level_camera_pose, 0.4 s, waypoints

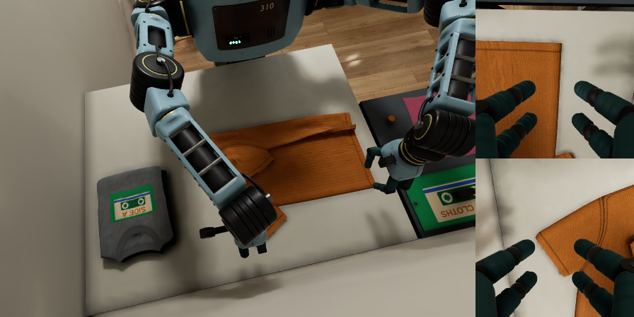R 0 616 58, 0 100 0, -22 0 98, 37, tips 19 -26 131, 19 26 131, -19 26 131, -19 -27 132. L 323 617 190, 0 100 0, 21 0 -98, 36, tips 19 26 131, 19 -26 131, -19 -26 131, -19 26 131. Base. Camera 754, -4 93 35, 100 4 0
R500654265500600500478500598037t500500500i500500500m500500500r500500500 L581654298500600500521500402036t500500500i500500500m500500500r500500500 B500500500

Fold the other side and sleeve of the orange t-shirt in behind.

R506676266500600499478501598036 L586676303500600500521500402036
